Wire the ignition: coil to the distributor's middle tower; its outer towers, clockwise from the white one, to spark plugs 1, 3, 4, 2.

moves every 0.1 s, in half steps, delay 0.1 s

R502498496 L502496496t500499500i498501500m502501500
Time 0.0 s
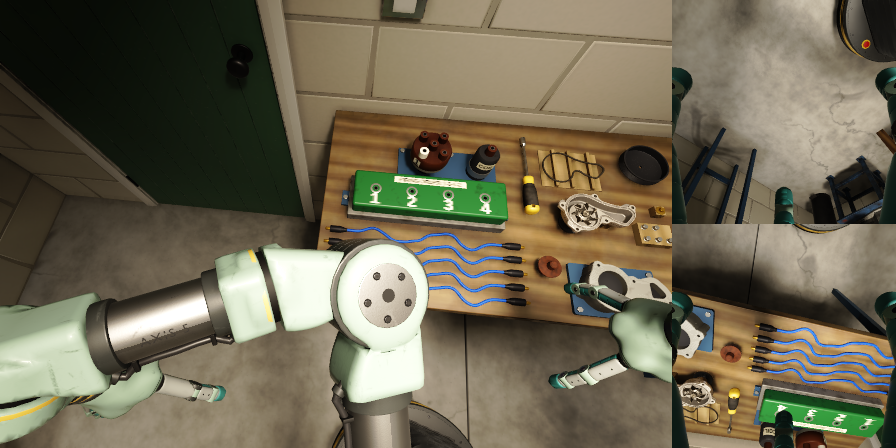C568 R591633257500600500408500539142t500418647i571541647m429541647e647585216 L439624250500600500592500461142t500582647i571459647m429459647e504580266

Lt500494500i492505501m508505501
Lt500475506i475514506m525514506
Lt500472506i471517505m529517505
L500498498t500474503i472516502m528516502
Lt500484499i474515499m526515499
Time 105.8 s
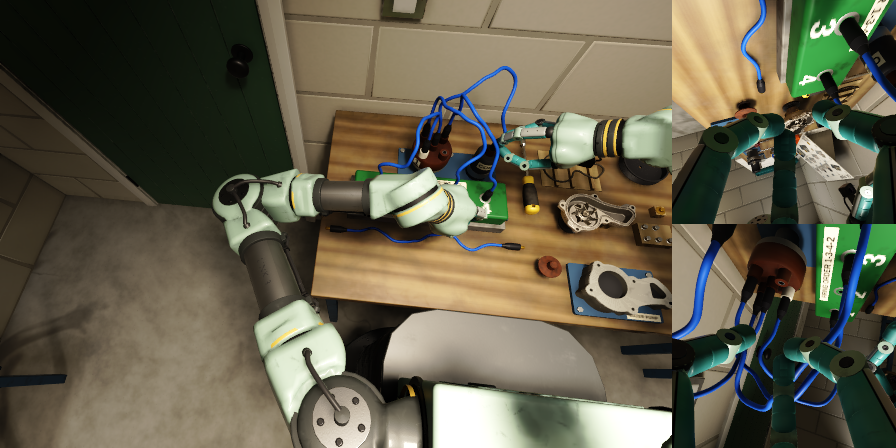C568 R584638346436567538440489421018t500467646i507504647m492504647e673616279 L557658318558579518470500595018t500533646i507496647m492497647e454628310

R536484455496478463500 L394506508503522535500
R525496462496476461500 L393506510505520535500
R518502466496476461500 L394508508505520535500e448440474
R515506467494478460500 L396508509503520535500e455448472
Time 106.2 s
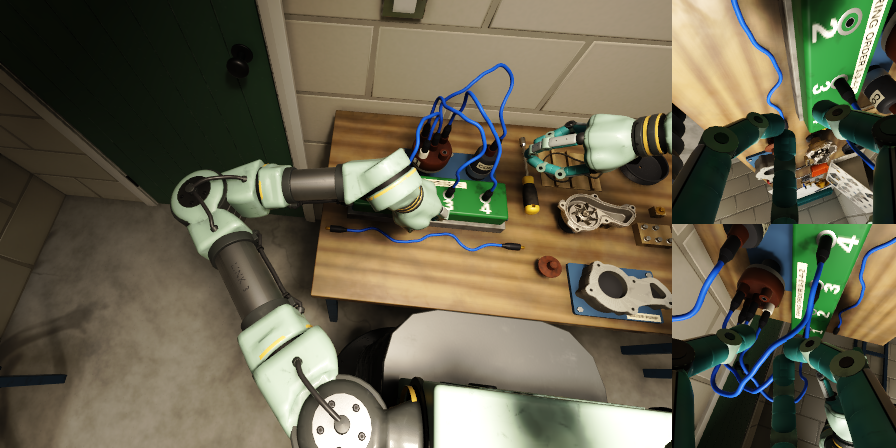C568 R591636338448580529450499414018t500467646i507504647m492504647e674606279 L538659320542589514483493598018t500533646i507496647m492497647e443618305

R513510468495478458500 L403506507503520535500e462454475
R512510470497478459500 L409504507503520535500e471460480
R512518470496476461500 L418508506505520535500e481462487
R512522470496476461500 L427510505505520535500
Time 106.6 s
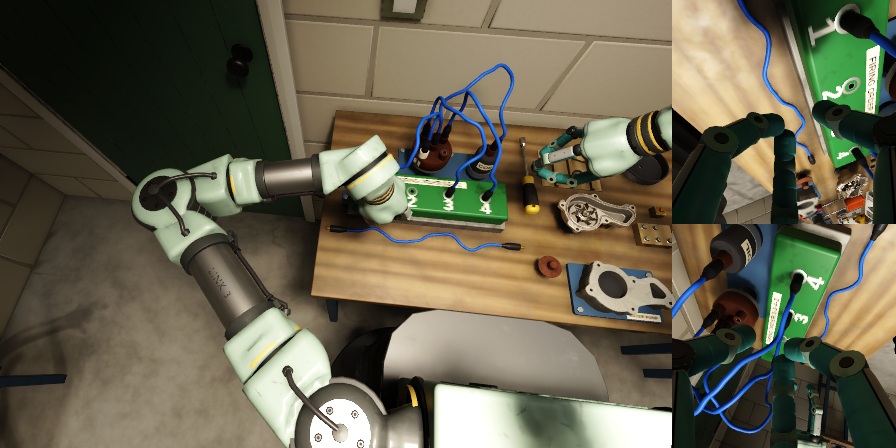C568 R593639333466592521463507408018t500467646i507504647m492504647e670597283 L520661322524596512497488599018t500533646i507496647m492497647e437610301

R512522470494478460500 L439506505505520535500
R512524470495478458500 L446506503505520535500
R512528470496478461500 L454506504505520535500
R512530470496476461500 L460508501505520535500
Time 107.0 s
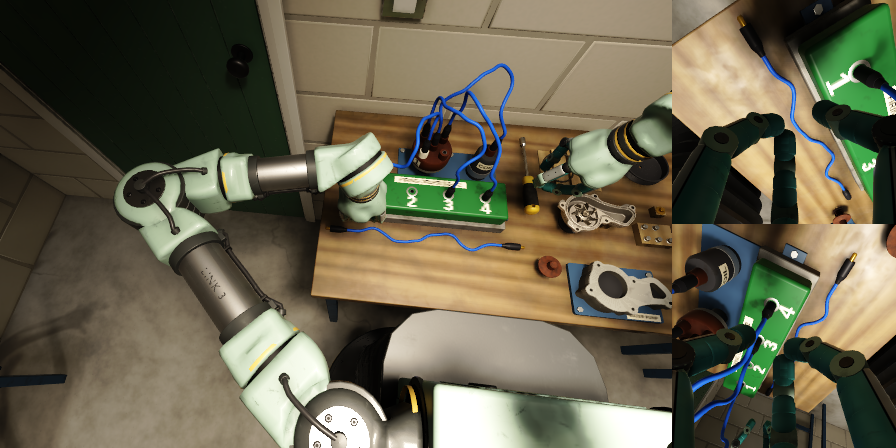C568 R596644328487598514479511403018t500467646i507504647m492504647e665591287 L509663323505599513513486598018t500533646i507496647m492497647e437604301

R511534468496476461500 L466508501503522535500
R513536468497478459500 L470508500503522535500
R513540468496478461500 L475506500505520535500
R510542470496478461500 L479508499505520535500
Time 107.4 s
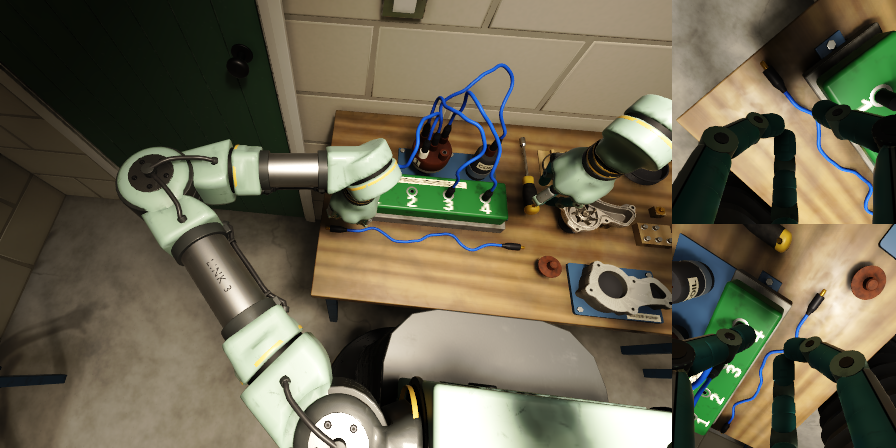C568 R599650323510599511495512401018t500467646i507504647m492504647e658586292 L502665324486598517528488595018t500533646i507496647m492497647e442599305

R510546470496478461500 L482508498505520535500
R510548470496478461500 L484510499505520535500
R511550468496478461500 L484512497505520535500
R511552468496478461500 L486514497505520535500
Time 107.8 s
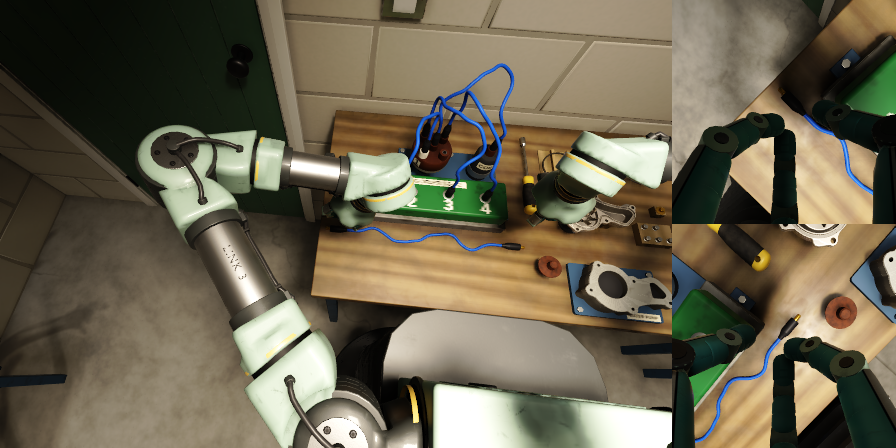C568 R601659318531594512512508401018t500467646i507504647m492504647e647584298 L498667325468592523542492590018t500533646i507496647m492497647e450595310

R508558469496476461500 L488518498503520535500
R506564470496478461500 L491524497504520533500
R500572475496482467500 L497540497503516528500
R492574480498486474500 L506550496504512520500
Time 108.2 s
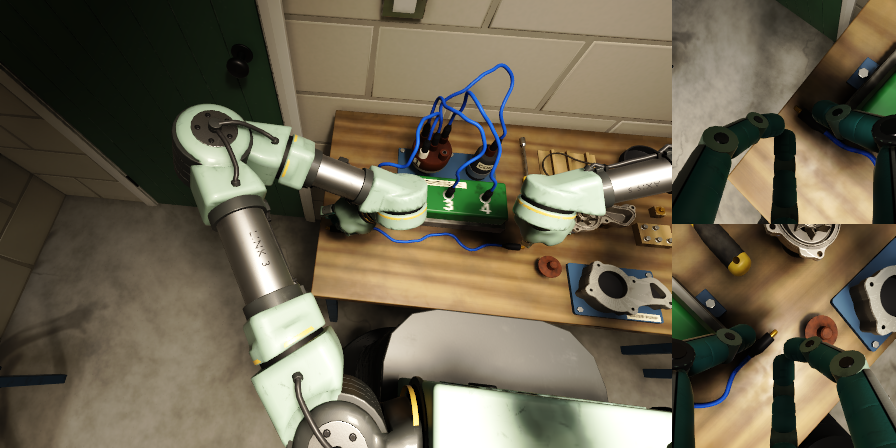C568 R603669313551584515526501404018t500467646i507504647m492504647e633588305 L495671325453583530554500584018t500533646i507496647m492497647e461593316

R487566489499492485500 L512552496502506511500
R487552496 L514542496
R492530497 L510526495499502502500
hold
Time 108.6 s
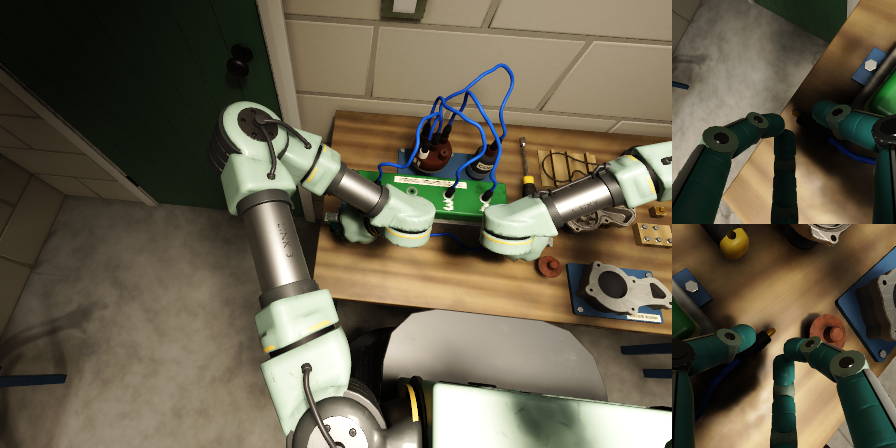C568 R601681311558579516531497405018t500467646i507504647m492504647e624595308 L496679325448579533557503582018t500533646i507496647m492497647e468599319

L501500496500500500500
hold
hold
R503512497500496500500 L499512497
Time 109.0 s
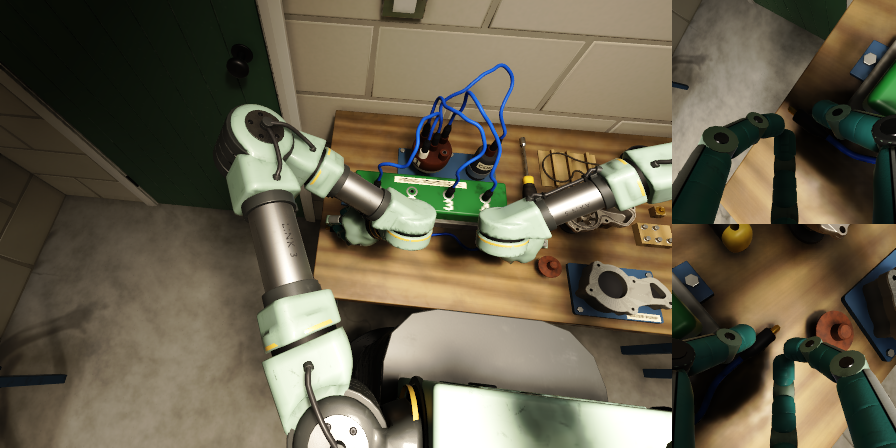C568 R601681311558580517531497405018t500467646i507504647m492504647e624596308 L497680325448579533557503582018t500533646i507496647m492497647e468599319

R508526496501492498500 L497530495500498500500
R508546494499490497500 L496552492
R508556496501492498500 L498562493
R505550497500494500500 L499554496
